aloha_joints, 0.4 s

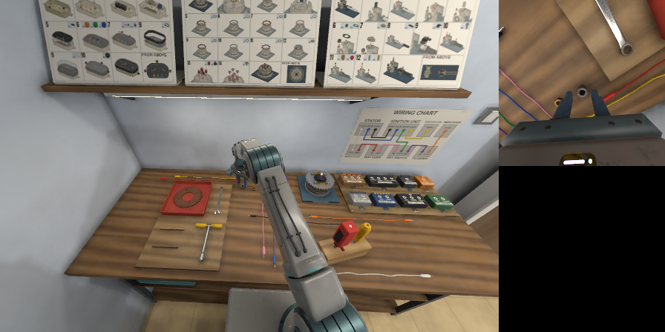R joints -23 62 -6 64 7 55 48, 680 219 43, 0 0 -100, 53 85 -1, 36. Torso joints 591. Base. Head 2 41. Camera 8 154 761, 75 3 -66, 4 -100 0
[-0.396, 1.077, -0.109, 1.118, 0.114, 0.957, 0.838, 0.32, 0.591, 0.000, 0.000, 0.000, 0.040, 0.719]

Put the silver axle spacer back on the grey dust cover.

[-0.394, 1.090, -0.108, 1.110, 0.115, 0.951, 0.837, 0.32, 0.591, 0.000, 0.000, 0.000, 0.040, 0.719]
